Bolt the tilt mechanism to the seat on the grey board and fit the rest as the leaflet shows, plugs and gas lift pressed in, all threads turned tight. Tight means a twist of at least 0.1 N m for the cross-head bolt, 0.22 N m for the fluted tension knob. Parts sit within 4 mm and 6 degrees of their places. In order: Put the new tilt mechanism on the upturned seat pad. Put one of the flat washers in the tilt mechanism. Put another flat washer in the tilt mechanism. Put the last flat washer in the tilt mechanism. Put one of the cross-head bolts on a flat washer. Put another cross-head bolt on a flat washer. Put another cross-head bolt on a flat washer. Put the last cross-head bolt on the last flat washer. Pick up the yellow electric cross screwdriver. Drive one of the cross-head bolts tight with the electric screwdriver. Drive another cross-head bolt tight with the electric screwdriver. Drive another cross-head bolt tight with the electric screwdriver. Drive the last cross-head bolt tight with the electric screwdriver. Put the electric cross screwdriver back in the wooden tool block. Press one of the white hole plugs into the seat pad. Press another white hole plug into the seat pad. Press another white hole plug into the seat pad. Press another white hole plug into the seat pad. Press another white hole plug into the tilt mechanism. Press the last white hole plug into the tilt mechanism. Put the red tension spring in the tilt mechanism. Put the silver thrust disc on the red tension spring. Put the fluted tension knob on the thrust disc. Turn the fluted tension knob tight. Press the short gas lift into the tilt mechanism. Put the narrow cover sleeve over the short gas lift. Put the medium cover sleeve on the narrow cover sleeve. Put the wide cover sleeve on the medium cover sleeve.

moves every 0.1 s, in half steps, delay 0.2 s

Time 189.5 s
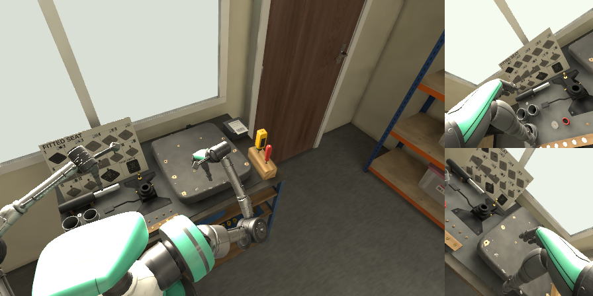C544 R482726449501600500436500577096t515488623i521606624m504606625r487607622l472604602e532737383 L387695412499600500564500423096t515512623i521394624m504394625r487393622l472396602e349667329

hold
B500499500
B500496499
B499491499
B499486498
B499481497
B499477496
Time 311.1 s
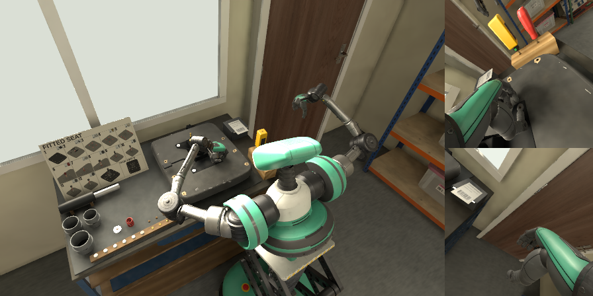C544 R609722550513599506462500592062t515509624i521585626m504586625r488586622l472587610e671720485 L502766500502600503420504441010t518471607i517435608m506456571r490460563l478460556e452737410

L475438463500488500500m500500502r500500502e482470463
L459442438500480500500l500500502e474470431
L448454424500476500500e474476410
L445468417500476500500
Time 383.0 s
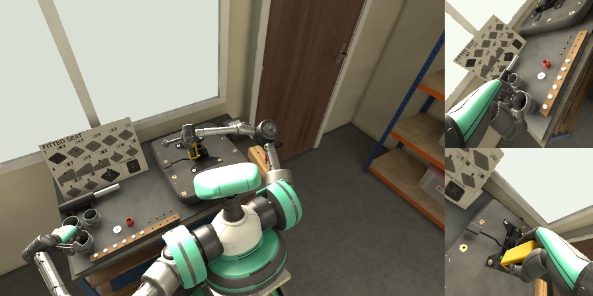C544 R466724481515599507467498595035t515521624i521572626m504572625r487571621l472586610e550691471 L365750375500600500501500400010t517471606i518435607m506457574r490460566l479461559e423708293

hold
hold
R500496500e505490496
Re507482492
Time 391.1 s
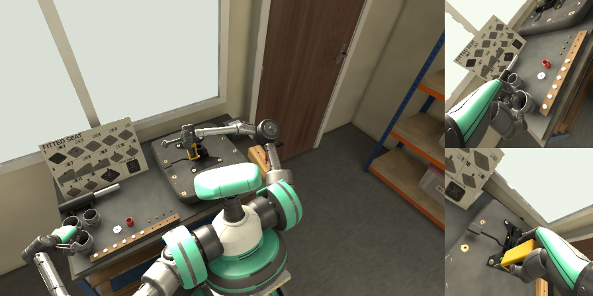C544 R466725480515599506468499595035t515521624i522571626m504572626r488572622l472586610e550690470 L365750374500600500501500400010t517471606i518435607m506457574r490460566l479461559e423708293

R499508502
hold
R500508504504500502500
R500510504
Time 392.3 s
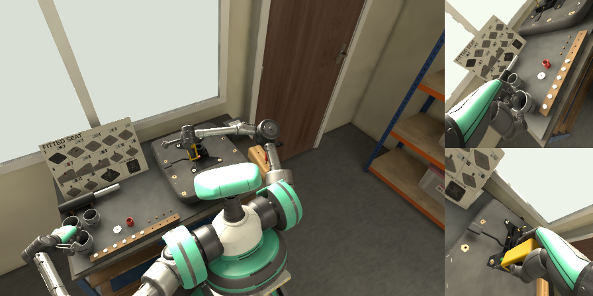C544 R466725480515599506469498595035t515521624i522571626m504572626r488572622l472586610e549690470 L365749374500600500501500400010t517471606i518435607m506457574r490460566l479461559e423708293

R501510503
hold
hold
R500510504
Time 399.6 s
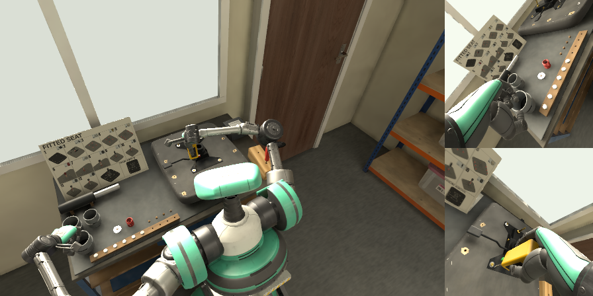C544 R466725481509599507467496594035t514520624i520571626m504571625r488571622l472586610e553691471 L365750374500600500501500400010t517471606i518435607m506457574r490460566l479461559e423708293

hold
hold
hold
hold
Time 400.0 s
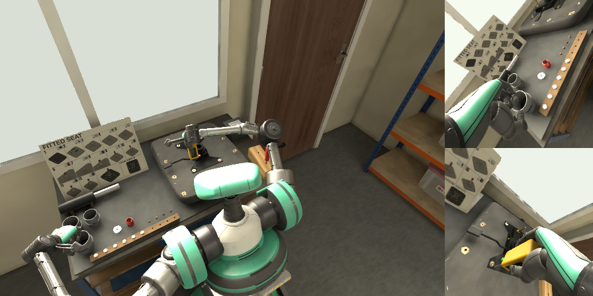C544 R466724481509599506467497594035t514520624i520571626m504571625r488571622l472586610e553691471 L365750374500600500501500400010t517471606i518435607m506457574r490460566l479461559e423708293

hold
R500512504
R500510504
hold
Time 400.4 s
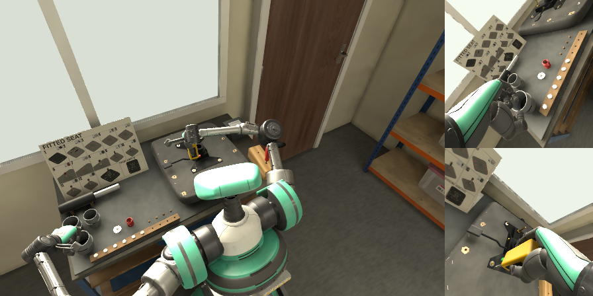C544 R466725481509599506467497595035t514520624i520571626m504571625r488571622l472586610e553691471 L365750374500600500501500400010t517471606i518435607m506457574r490460566l479461559e423708293

R500510504502502501500
hold
hold
hold
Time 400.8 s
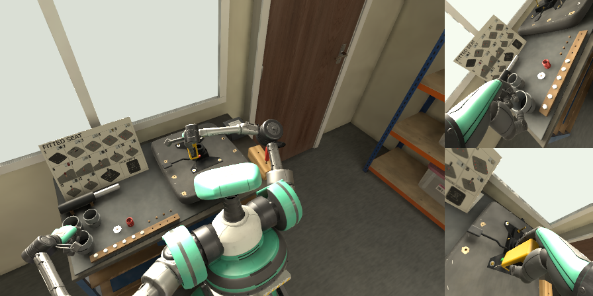C544 R466725481509599506468498595035t514520624i520571626m504571625r488571622l472586610e553691471 L365750374500600500501500400010t517471606i518435607m506457574r490460566l479461559e423708293

hold
hold
hold
Rt504541485m501487496r500494499
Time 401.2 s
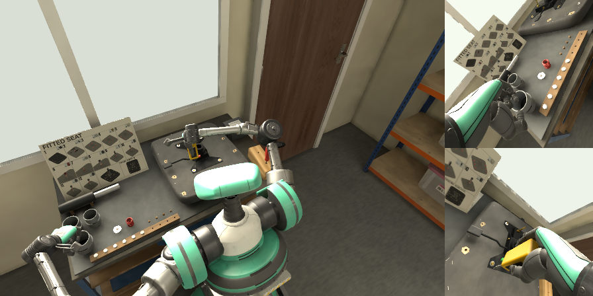C544 R466725481509599506468498595035t514520624i520571626m504571625r488571622l472586610e553691471 L365749374500600500501500400010t517471606i518435607m506457574r490460566l479461559e423708293

hold
hold
hold
hold
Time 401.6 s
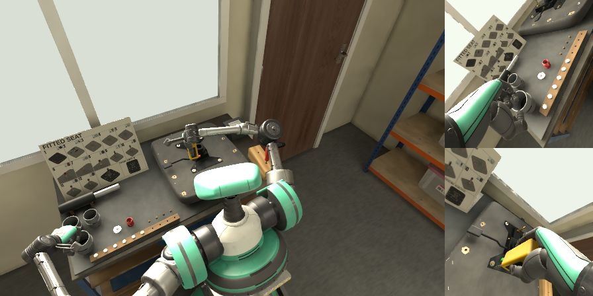C544 R466725481509599505468498595035t514521624i520571626m504571625r487571622l472586610e553691471 L365749374500600500501500400010t517471606i518435607m506457574r490460566l479461559e423708293

R501512503502502501500
hold
R502510505
R502510505
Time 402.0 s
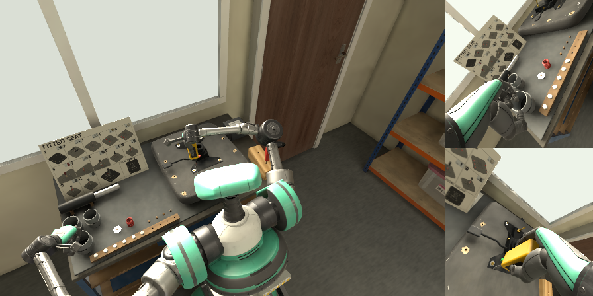C544 R466725480509599505469498595035t514521624i520571626m504571625r487571622l472586610e552691471 L365749374500600500501500400010t517471606i518435607m506457574r490460566l479461559e423708293

hold
R500510504
hold
hold
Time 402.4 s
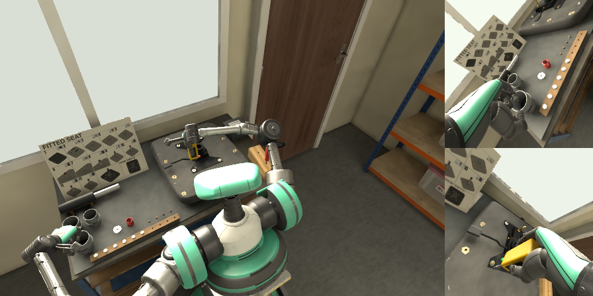C544 R466724481509599505469498595035t514521624i520571626m504571625r487571622l472586610e552691471 L365749374500600500501500400010t517471606i518435607m506457574r490460566l479461559e423708293

hold
hold
hold
hold
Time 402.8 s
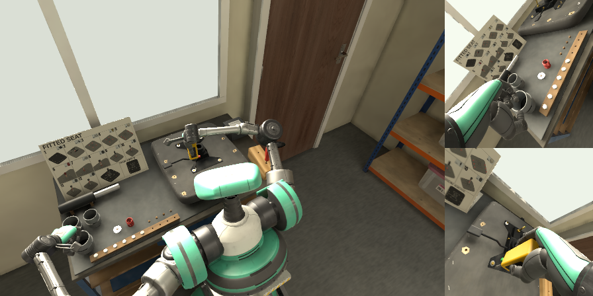C544 R466724481509599505469498595035t514521624i520571626m504571625r487571622l472586610e552691471 L365749374500600500501500400010t517471606i518435607m506457574r490460566l479461559e423708293

hold
hold
R502510505504502500500
hold
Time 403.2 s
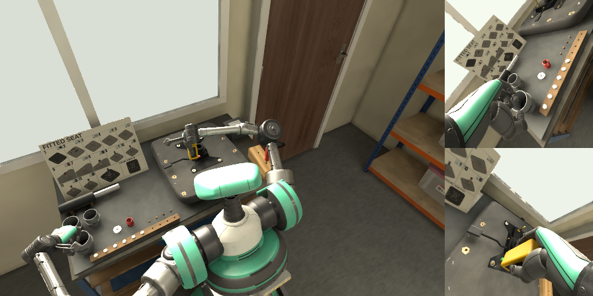C544 R466724481509599505469498595035t514521624i520571626m504571625r487571622l472586610e552691471 L365749374500600500501500400010t517471606i518435607m506457574r490460566l479461559e423708293

hold
R500510504502500501500
hold
hold
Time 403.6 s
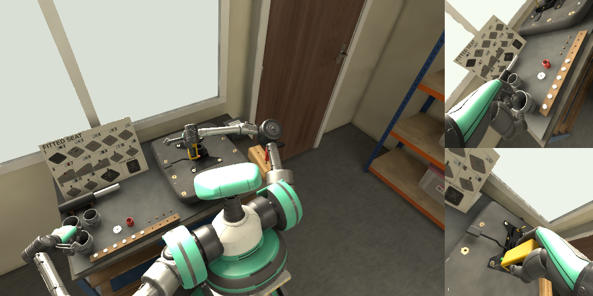C544 R466724481509599505470498595035t514521624i520571626m504571625r487571622l472586610e552690471 L365749374500600500501500400010t517471606i518435607m506457574r490460566l479461559e423708293

hold
hold
hold
hold
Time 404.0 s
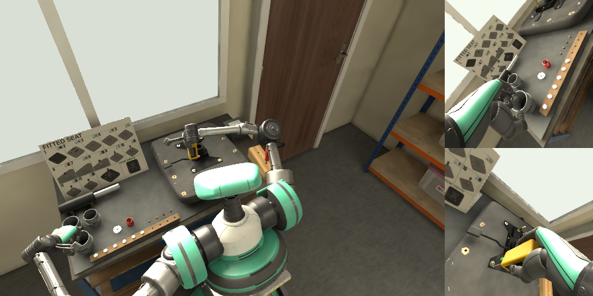C544 R466724481509599505470498595035t514521624i520571626m504571625r487571622l472586610e552690471 L365749374500600500501500400010t517471606i518435607m506457574r490460566l479461559e423708293

R502508505t505540485r500493498
R502506505
R501504503
R501502503
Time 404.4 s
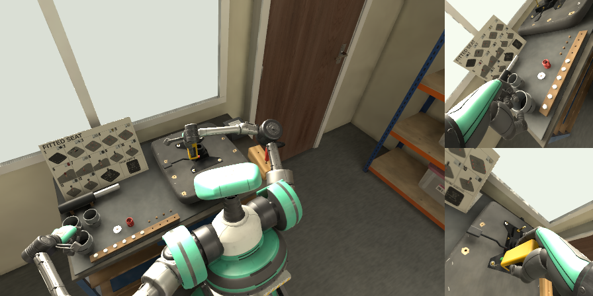C544 R466724481509599505470498595035t515521624i520571626m504571625r487571622l472586610e552690471 L365750374500600500501500400010t517471606i518435607m506457574r490460566l479461559e423708293

R501500503
hold
R501498503
R502496501
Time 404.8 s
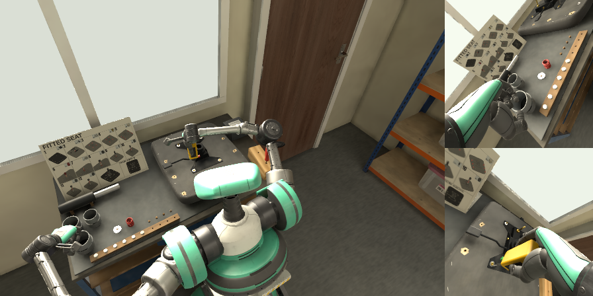C544 R466724481509599506470498595035t516521624i520571626m504571625r487570622l472586610e552690471 L365750374500600500501500400010t517471606i518435607m506457574r490460566l479461559e423708293

R500494500
hold
R500494500t502540485i500476492
R500490500
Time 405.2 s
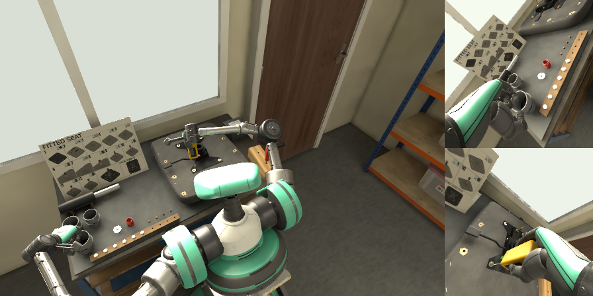C544 R466724481509599506470497595035t516520624i520571626m504571625r487570622l472586610e552690471 L365749375500600500501500400010t517471606i518435607m506457574r490460566l479461559e423708293

R500486500
hold
R501494498
R500496500502498501500
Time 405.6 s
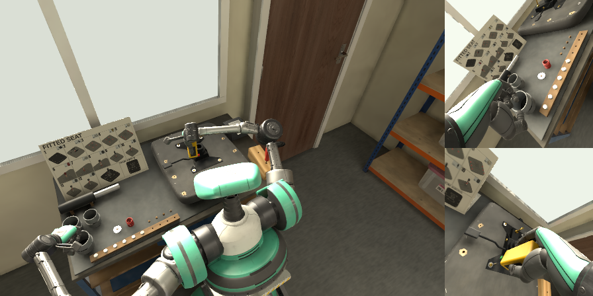C544 R466722482509599506470497595035t516520624i521571626m504571625r487570622l472586610e552690471 L365749374500600500501500400010t517471606i518435607m506457574r490460566l479461559e423708293

Rt501540485m500488496
R502498501500498500500
R503498499500498500500
R500498500500498500500
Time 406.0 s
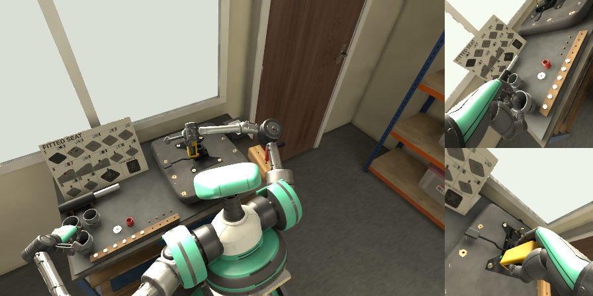C544 R466722482509599507469496595035t516520624i521571626m504571625r487570622l472586610e553690471 L365750374500600500501500400010t517471606i518435607m506457574r490460566l479461559e423708293

R500498500501498498500
R500498500501498498500
R500498500502498501500
hold
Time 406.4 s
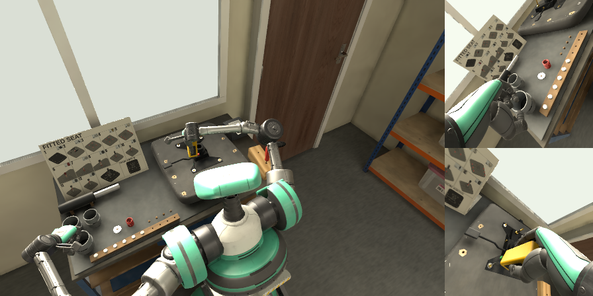C544 R466722482509599507467496594035t516520624i521571626m504571625r487570622l472586610e553690471 L365750375500600500501500400010t517471606i518435607m506457574r490460566l479461559e423708293

hold
R501496498
Rt500540485r501494498
hold
hold
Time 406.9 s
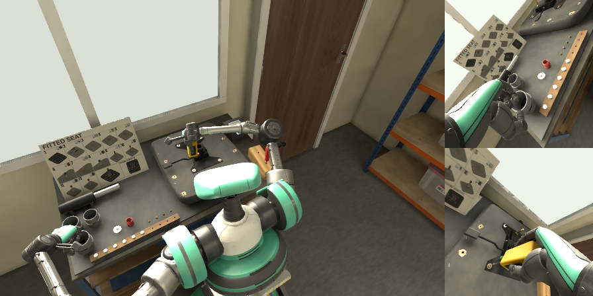C544 R466722482508599508467495594035t516520624i521571626m504571625r487570622l472586610e553690471 L365750375500600500501500400010t517471606i518435607m506457574r490460566l479461559e423708293

R501498498496500500500
R502498496493500501500
hold
hold
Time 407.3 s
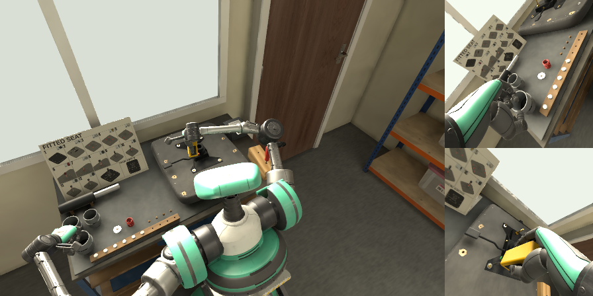C544 R466722482508599506467497594035t514520624i521571626m504571625r487571622l472586610e553690471 L365750375500600500501500400010t517471606i518435607m506457574r490460566l479461559e423708293

hold
R498498499
R498500499
R501502498
R501502498
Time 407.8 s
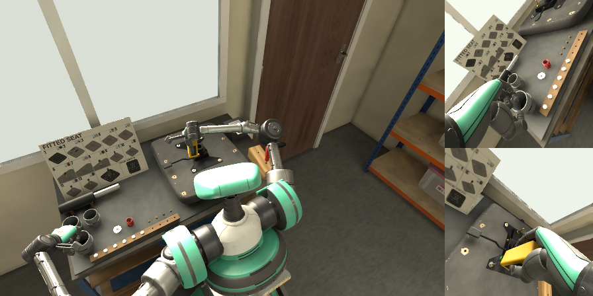C544 R466722481508600505467498594035t514520624i521571626m504571625r487571622l472586610e553690471 L365750375500600500501500400010t517471606i518435607m506457574r490460566l479461559e423708293

R500502500
R500502500
R501504498
R501504498
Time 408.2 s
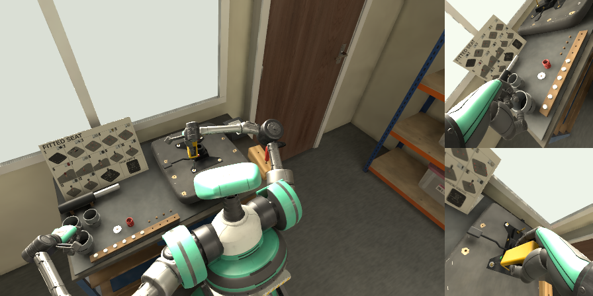C544 R466723481508600505467498594035t514520624i521571626m504571625r487571622l472586610e553691471 L365750375500600500501500400010t517471606i518435607m506457574r490460566l479461559e423708293

R500496500
hold
hold
hold
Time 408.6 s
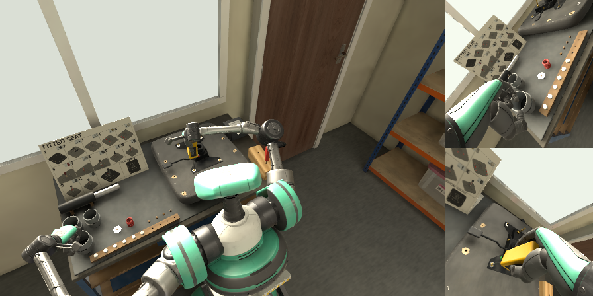C544 R466723481508600505467498594035t514520624i521571625m504571625r487571622l472586610e553691471 L365750374500600500501500400010t517471606i518435607m506457574r490460566l479461559e423708293

hold
hold
R501500498
R501506498t503541485
R501510498
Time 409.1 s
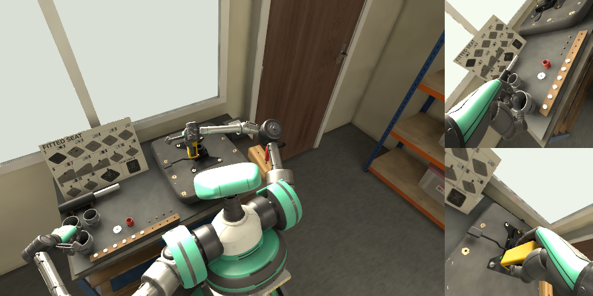C544 R466723481508600505467498594035t514520624i521571625m504571625r487571622l472586610e553691471 L365750374500600500501500400010t517471606i518435607m506457574r490460566l479461559e423708293

R501512498
hold
R502514501
hold
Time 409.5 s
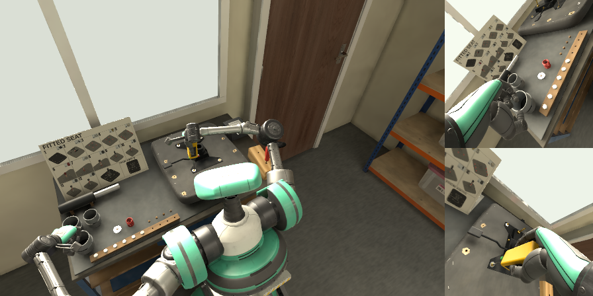C544 R466723481508600505467497594035t514520624i521570625m504571625r487571621l472586610e553691471 L365750374500600500501500400010t517471606i518435607m506457574r490460566l479461559e423708293

hold
hold
Rt510542485i499480493r501493498
R501498503500500500500t515542485i499482494
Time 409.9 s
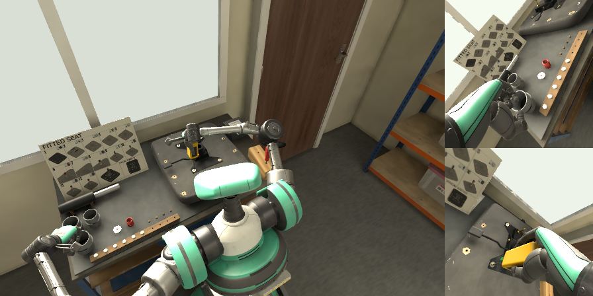C544 R466724481507600506466497594035t506519624i522567625m505571625r487574622l472586610e554691472 L365750374500600500501500400010t517471606i518435607m506457574r490460566l479461559e423708293

Rt520543484i498485495
Rt522544484r500492498
Rt523544484
hold
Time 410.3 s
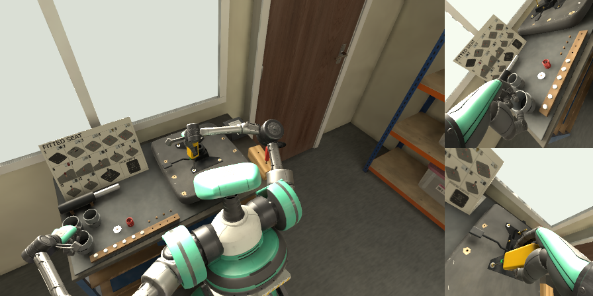C544 R466724481507600506464497593035t503519623i522566624m505571625r488574622l472586610e554691472 L365750374500600500501500400010t517471606i518435607m506457574r490460566l479461559e423708293

R502498501500502500500t524544483
R503498499500490500500t525545483
R504496497498476499500
R502496496498470499500
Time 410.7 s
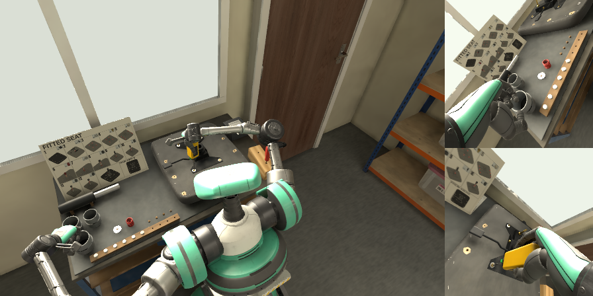C544 R466724481507600506459497591035t506519624i522567625m505571625r488574621l472586610e555692472 L365750374500600500501500400010t517471606i518435607m506457574r490460566l479461559e423708293

R500496496500470500500t521544482i498481494 L500500500
R501494494500472500500
R501494494500474500500
R500494496500478500500t513542483i499477493m499487496
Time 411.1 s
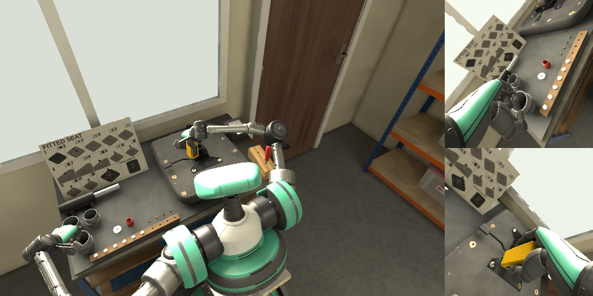C544 R467723481506600507438498579036t516520624i521570625m505571625r487571621l472586610e561694474 L365750375500600500501500400010t517471606i518435607m506457574r490460566l479461559e423708293

R498494495500484500500
R500492496500488500500
R500490496500490500500t507541484i500475492r500497500
hold
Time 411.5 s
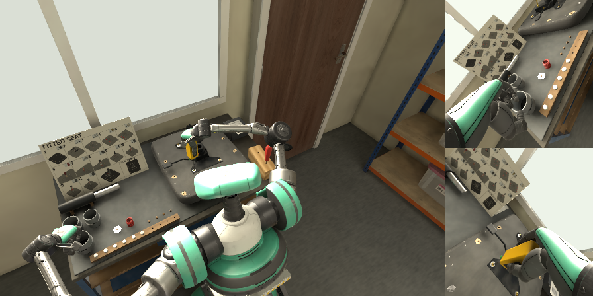C544 R467723480505600508426498567035t522521625i520572626m503570625r487569620l472586610e564696474 L365750375500600500501500400010t517471606i518435607m506457574r490460566l479461559e423708293

Rt503540484r500497500
hold
hold
R500488496502492501500t501540484i500474491m501489496r501496499
R499486493501486503500
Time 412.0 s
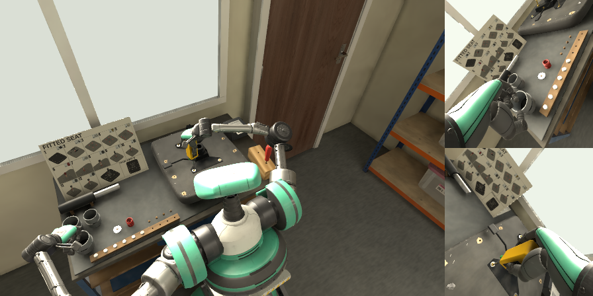C544 R467723480505600508425498566035t522521625i520572626m503570625r487568621l472586610e564697475 L365750375500600500501500400010t517471606i518435607m506457574r490460566l479461559e423708293

R501486494499490502500
Rt499540484
hold
Rt497540484
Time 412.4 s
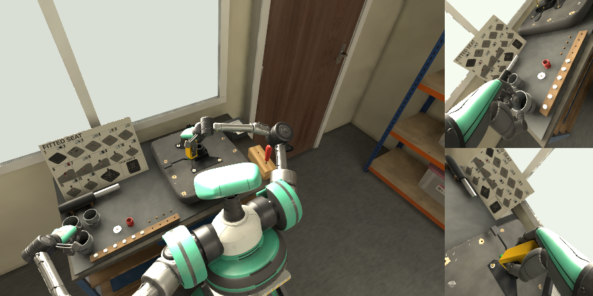C544 R467721479503600509420497561035t522521624i521572626m504570625r488567621l472586610e565697475 L365750374500600500501500400010t517471606i518435607m506457574r490460566l479461559e423708293

hold
hold
Rt497540484
R501498498
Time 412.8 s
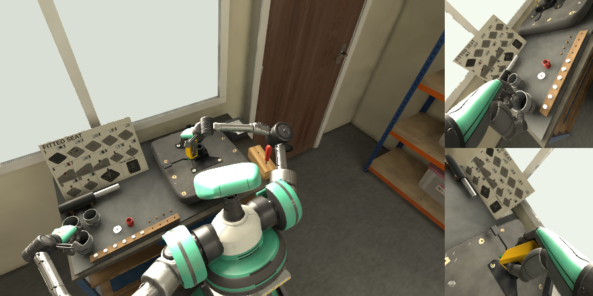C544 R467721479503600509421497561035t520521625i521572626m504570625r488568621l472586610e565697475 L365750375500600500501500400010t517471606i518435607m506457574r490460566l479461559e423708293

hold
hold
hold
R497474505500502500500t498540485i499476492
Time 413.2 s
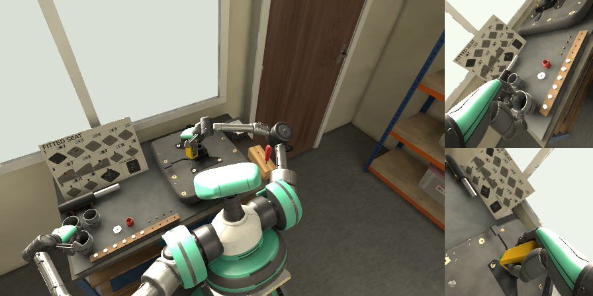C544 R467722479503600509421497561035t518520624i521571626m504570625r488569621l472586610e565697475 L365750375500600500501500400010t517471606i518435607m506457574r490460566l479461559e423708293

R491450516500508500500
R480442537502516501500
R469448561504524500500
R461462579503528499500t499541484r501495499
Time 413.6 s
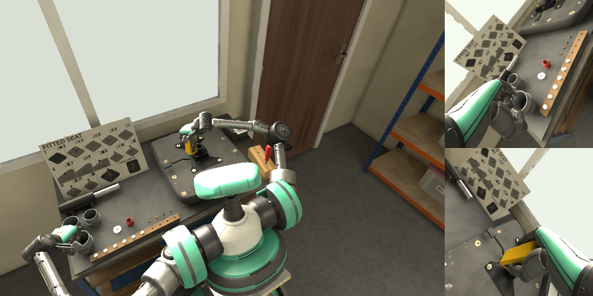C544 R464714483503600509425497566035t517520625i520571625m504570625r487569621l472586610e561694473 L365750375500600500501500400010t517471606i518435607m506457574r490460566l479461559e423708293

R457474583502528501500
R457488586504530502500
R456494588505530503500
R456504588504528502500
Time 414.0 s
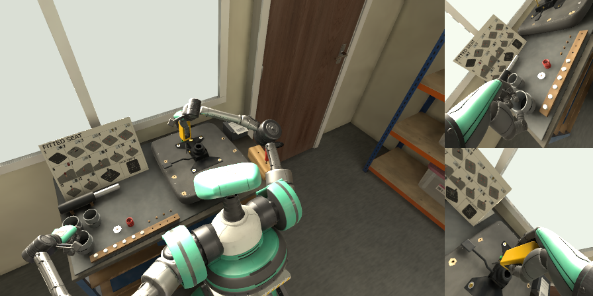C544 R455708503506599508442496582035t515520624i520571625m504571625r487570622l472586610e547691470 L365750375500600500501500400010t517471606i518435607m506457574r490460566l479461559e423708293

R457514583504528500500
R459528578504528500500
R464538569505526503500
R477544547504516502500
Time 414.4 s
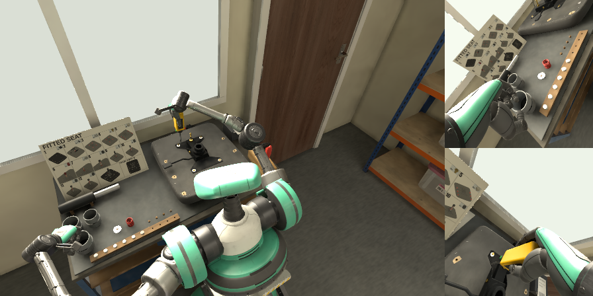C544 R446714521508599508461496592035t515520624i520571625m504571625r487570622l472586610e529693464 L365750375500600500501500400010t517471606i518435607m506457574r490460566l479461559e423708293

R489540524504508500500
R498524508
hold
hold
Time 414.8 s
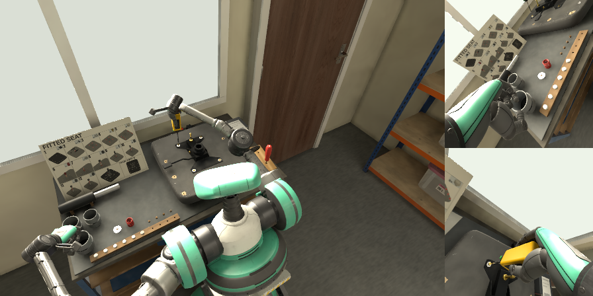C544 R444721526508599509466494594035t515520624i520571625m504571625r487570622l472586610e523697463 L365750375500600500501500400010t517471606i518435607m506457574r490460566l479461559e423708293

hold
hold
Rt499541484
R501498498
R499500497
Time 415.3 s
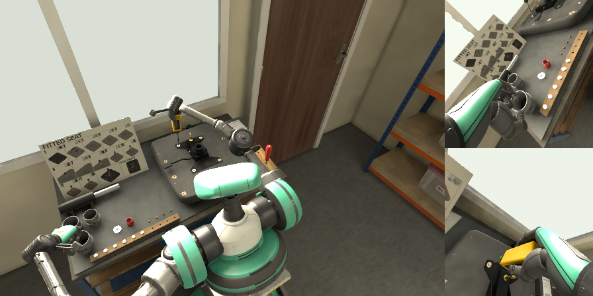C544 R443721526508599509466494594035t515520624i520571625m504571625r487570622l472586610e523697463 L365750375500600500501500400010t517471606i518435607m506457574r490460566l479461559e423708293

R499502497
R499502497
R501502498
R501502498t502540484m501487495
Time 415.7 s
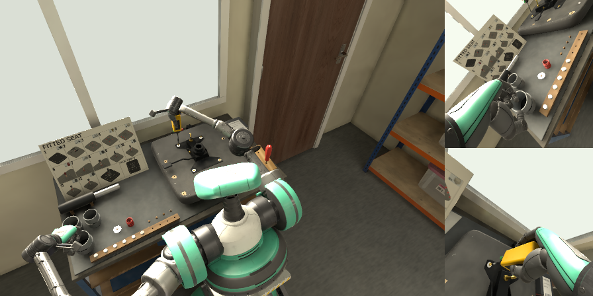C544 R443722526508599510466494594035t513520624i520571625m504571625r487572622l472586610e523698463 L365750375500600500501500400010t517471606i518435607m506457574r490460566l479461559e423708293

R501502498
R501502498
R501504498
R500496500t503541485
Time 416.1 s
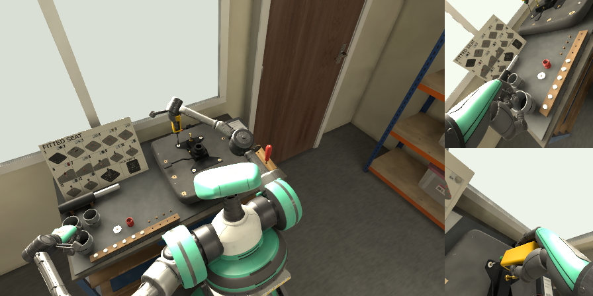C544 R443723526507599510466493594036t513520624i520570625m504571625r487572622l472586610e523698463 L365750375500600500501500400010t517471606i518435607m506457574r490460566l479461559e423708293

R500496500
hold
hold
hold
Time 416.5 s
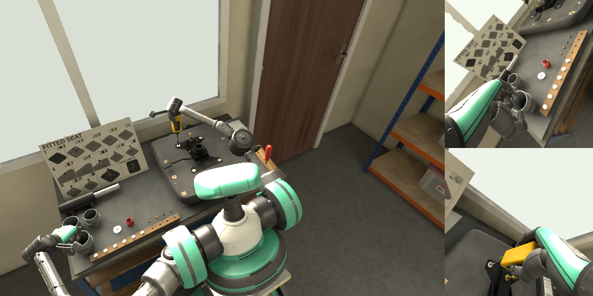C544 R443723526508599510466494594036t513520624i520570625m504571625r487571622l472586610e523698463 L365750375500600500501500400010t517471606i518435607m506457574r490460566l479461559e423708293

hold
Rt504541484i500478493
R501502498
R501508498
R501512498
R500514500
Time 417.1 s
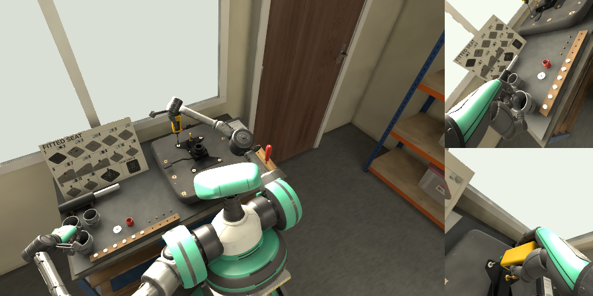C544 R443723526507599510466493594036t513520624i521570625m504571625r488571622l472586610e524698464 L365750374500600500501500400010t517471606i518435607m506457574r490460566l479461559e423708293

hold
R499514502
hold
Rt505541484m500488496
